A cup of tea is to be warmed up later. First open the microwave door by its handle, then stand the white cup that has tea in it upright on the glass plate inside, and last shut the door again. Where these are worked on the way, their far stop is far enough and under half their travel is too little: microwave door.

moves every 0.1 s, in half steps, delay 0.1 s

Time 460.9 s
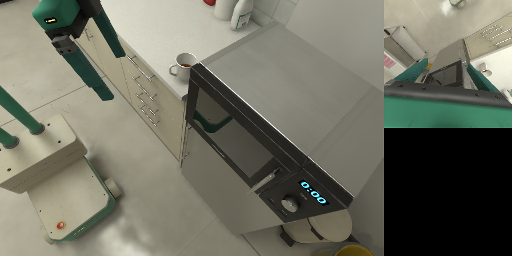C560 R465590334528596493500508600128e452534243

hold
R506502497498496500500
R513508492496488499500
R522514486491480497500
R529520481489472496500
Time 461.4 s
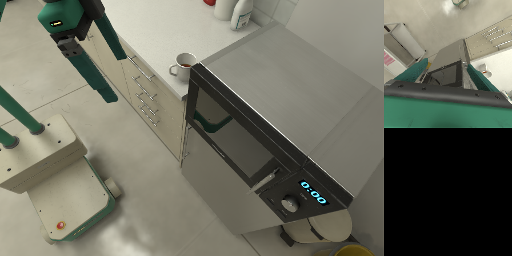C560 R467592333529595492494510599128e452535242

R535524480487468496500
R537524477487466496491
R537522477485466496500
R537522477485466494500
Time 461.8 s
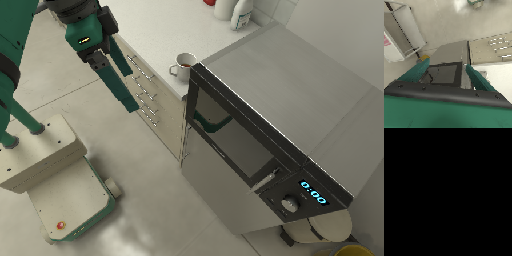C560 R475597328533594490470520593119e453541239

R537524479485466494500
R535524478485466496489e499528482
R533522478483466497500e497526482
R535522478483466497500
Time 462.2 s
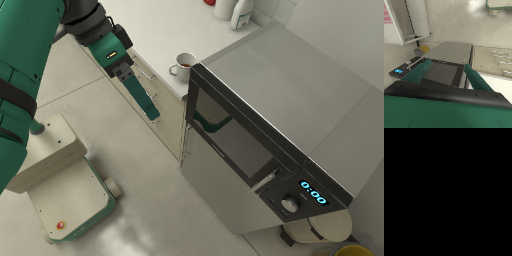C560 R483602323538592489448532579108e452546235

R535520480483466497500
R533522480483466497489
R531522480483466497500
R531522479483468497500
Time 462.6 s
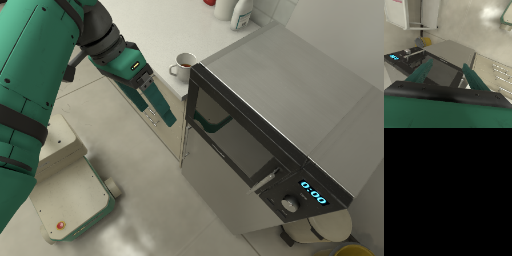C560 R490607318543589488430542558097e451550232

R531520479483468497500
R529520481484466499489
R528518483484466499500
R527518481483466497500
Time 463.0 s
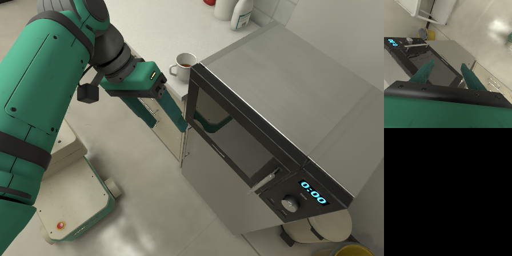C560 R497612314547587488419549533086e449552228

R527518481483466497500
R527520481484468499489
R526518483483468497500
R526518483483466497500
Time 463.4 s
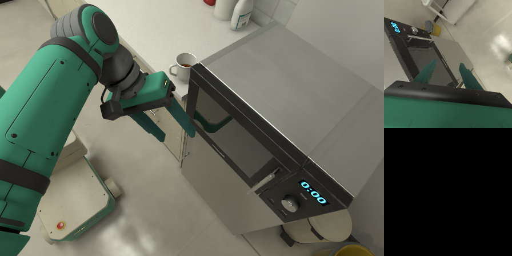C560 R503616310551585489415552504075e446553224

R528516483483466497500
R530516483481468497489
R530516483481468495500
R529518481481468495500
